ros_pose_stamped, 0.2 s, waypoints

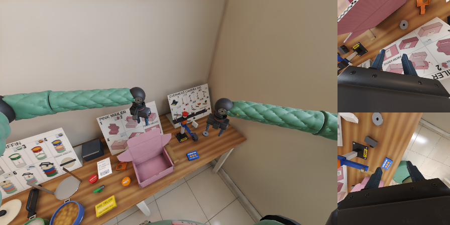R 598 -317 247, 0 0 -100, -54 -84 0, 68. L 675 120 282, 1 0 -100, 37 93 0, 46. Base. Camera 146 -8 865, 72 -5 -69, -7 -100 0
right_pose: {position: {x: 0.5977, y: -0.3171, z: 0.2470}, orientation: {x: -0.960, y: 0.281, z: -0.002, w: 0.002}}
right_gripper: {position: 0.0677}
left_pose: {position: {x: 0.6748, y: 0.1204, z: 0.2817}, orientation: {x: 0.187, y: 0.982, z: 0.000, w: 0.005}}
left_gripper: {position: 0.0458}
base: {forward: 0.0000, left: 0.0000, turn_left: 0.000}

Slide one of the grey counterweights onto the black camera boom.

right_pose: {position: {x: 0.6010, y: -0.3405, z: 0.2126}, orientation: {x: -0.957, y: 0.290, z: 0.003, w: 0.001}}
left_pose: {position: {x: 0.6749, y: 0.1204, z: 0.2817}, orientation: {x: 0.187, y: 0.982, z: 0.000, w: 0.004}}
